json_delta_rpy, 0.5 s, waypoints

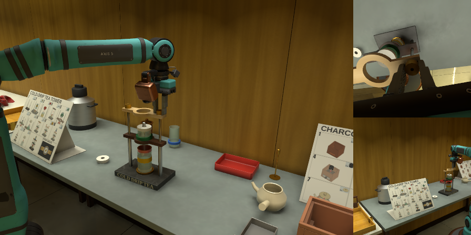R 460 -337 306, 0 0 -100, -14 -99 0, 26. Base. Camera -437 -763 610, 88 35 -32, 37 -93 1

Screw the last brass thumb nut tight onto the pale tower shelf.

{"arm": {"position": {"x": 0.0, "y": 0.0, "z": -2.0}, "rotation": {"roll": 0.1, "pitch": 0.0, "yaw": -0.8}, "grip": 0.46}, "base": {"forward": 0.0, "left": 0.1, "turn_left": 0.0}}
